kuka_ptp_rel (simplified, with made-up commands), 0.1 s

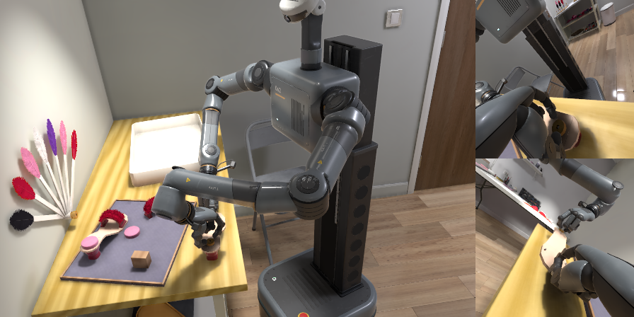R joints 29 70 -74 113 -57 0 110, 420 -58 -8, 18 32 -93, 48 80 36, 0, tips 35 77 94, 29 109 121, 6 40 65, -13 38 59. L joints 56 45 -54 88 107 -101 -101, 503 142 58, -1 1 -100, 89 45 0, 12, tips 17 -26 108, 26 -64 108, 6 -44 69, -13 -41 61. Torso joints 632. Base. Camera 746 965 815, -35 -80 -50, -90 44 -8

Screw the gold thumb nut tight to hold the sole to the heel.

R: PTP_REL {A1 0.17, A2 -0.05, A3 -0.25, A4 0.03, A5 -0.01, A6 -0.18, A7 0.04}
L: PTP_REL {A1 -2.75, A2 2.82, A3 1.87, A4 3.50, A5 -0.49, A6 5.99, A7 8.55}
L: GRIP(20.1)
L: SET_thumb({thumb_x -0.2, thumb_y 3.9, thumb_z -0.1})
L: SET_index({index_x 1.1, index_y -5.0, index_z 1.0})
L: SET_middle({middle_x 0.0, middle_y 0.0, middle_z 2.0})
L: SET_ring({ring_x -0.1, ring_y 0.5, ring_z 2.5})
